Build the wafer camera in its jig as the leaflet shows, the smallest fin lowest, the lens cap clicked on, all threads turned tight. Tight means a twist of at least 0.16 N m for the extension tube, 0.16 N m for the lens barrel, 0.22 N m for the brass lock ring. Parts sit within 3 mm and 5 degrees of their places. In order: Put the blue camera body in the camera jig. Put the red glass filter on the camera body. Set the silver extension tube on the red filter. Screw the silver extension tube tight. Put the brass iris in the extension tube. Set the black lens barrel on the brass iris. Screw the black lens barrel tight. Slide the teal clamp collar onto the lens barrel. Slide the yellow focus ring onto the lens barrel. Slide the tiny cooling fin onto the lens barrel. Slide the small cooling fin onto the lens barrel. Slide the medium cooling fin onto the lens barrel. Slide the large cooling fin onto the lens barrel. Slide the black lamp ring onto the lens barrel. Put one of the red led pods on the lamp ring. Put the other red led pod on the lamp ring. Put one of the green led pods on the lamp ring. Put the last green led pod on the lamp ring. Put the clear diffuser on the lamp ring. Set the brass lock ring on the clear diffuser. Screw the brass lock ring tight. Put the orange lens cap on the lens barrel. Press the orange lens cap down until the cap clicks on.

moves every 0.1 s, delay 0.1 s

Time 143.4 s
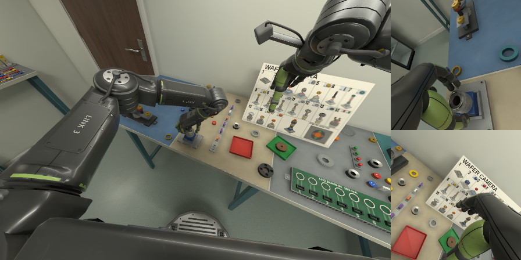C551 R557562333500600500543500590096t515488623i521606624m504606625r487607622l472604602e612527273 L490621348500600500600500502051t515486624i524420625m506420626r490460566l479461559e449550320 E506550

L498499499500447500500
L498498499500447500500e506511500
L497500498500447500500
L498499499501446500500
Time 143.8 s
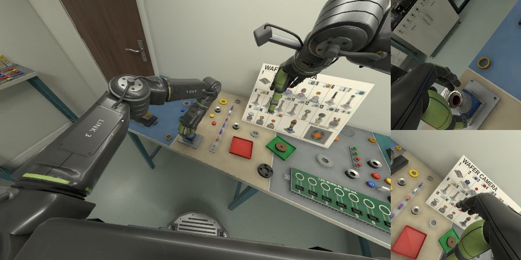C551 R557563333500600500543500590096t515488623i521606624m504606625r487607622l472604602e612527273 L490622348500600500567500574051t515486624i524420625m506420626r490460566l479461559e455554319 E506550

L498499498500449500500
L498499498500466500500
hold
hold
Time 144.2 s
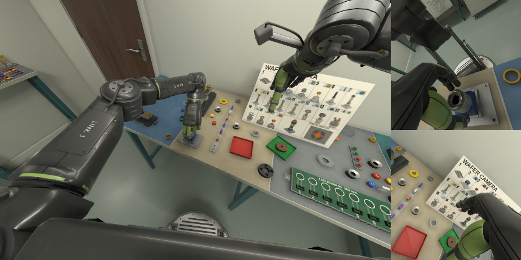C551 R557562333500600500543500590096t515488623i521606624m504606625r487607622l472604602e613527273 L490621348499600500514500599051t515486624i524420625m506420626r490460566l479461559e449557320 E506550

L499499499500500500500
hold
hold
Lt500495500i500505500m500505500
L498500499
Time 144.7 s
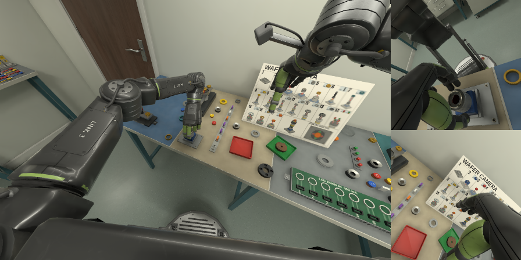C551 R558562333500600500543500590096t515488623i521606624m504606625r487607622l472604602e612527273 L490621348499600500513500599051t515486624i524420625m506420626r490460566l479461559e448557320 E506550

Lt500495500i500505500m500506500
Lt500496500i500505500m500506500
Lt500497500i500505500m500506500
Lt500497500i500505500m500500499
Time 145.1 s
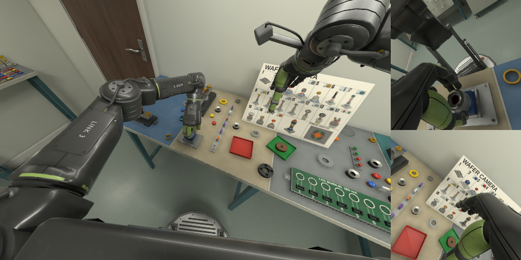C551 R558562333500600500543500590096t515488623i521606624m504606625r487607622l472604602e613527273 L489622348499600500513500599040t515481624i524426625m506426626r490460566l479461559e448557320 E506550

L499499499t500497500i500505500m500499499
L499499499500503500500t500496500i500505500
L499499499500516500500t501500500i500501500m500501500
L499499499500531499500t501493499i499503499m500504499r500499499l500499499
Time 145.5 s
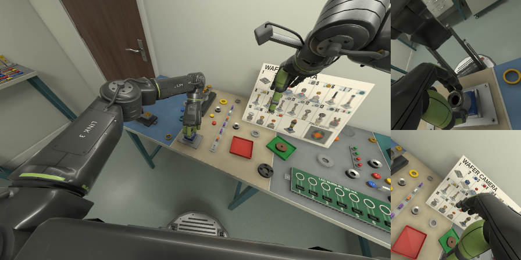C551 R558562333500600500543500590096t515488623i521606624m504606625r487607622l472604602e613527273 L489622348499600500518500598035t515478624i524431626m506426625r490460566l479461559e450557320 E506550

L500499499500543499500t500486497i499507498m500508498r500500497l500500498
L500499499501551500500t500480495i498510497m500510497l501500497
L500499499501554500500t499480495r500500497l501500497
L499499499500554500500t499480495i499509498m500511497r500500497e500481499
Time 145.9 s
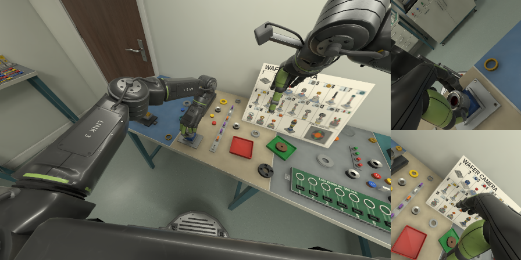C551 R558563333500600500543500590096t515488623i521606624m504606625r487607622l472604602e612527273 L489622348500600501568500574031t517476624i524433625m506428625r490460564l479461557e454555319 E506550

L499499498500554500500r500500497l500500498
L499499498500555500500t498480494r500500497l500500498
L499499498500554500500r500500497l500499498
L499500499500554501500
